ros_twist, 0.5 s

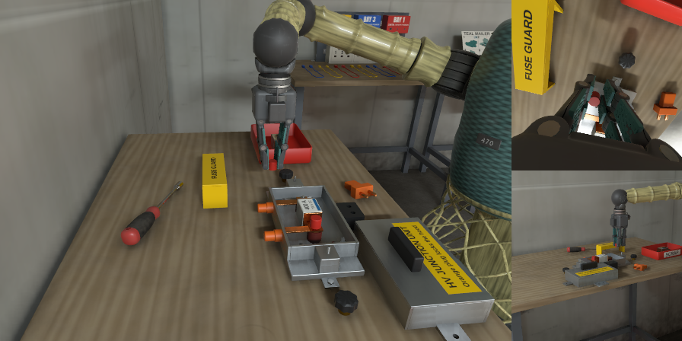R 769 -104 91, 0 1 -100, -95 32 0, 18. Base. Camera 1116 522 409, -40 -80 -44, -90 44 2

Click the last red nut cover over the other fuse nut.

twist: {linear: {x: -0.034, y: 0.165, z: -0.018}, angular: {x: 0.00, y: 0.00, z: 0.00}}
gripper: {position: 0.009}
cmd_vel: {linear: {x: 0.000, y: 0.000}, angular: {z: 0.000}}
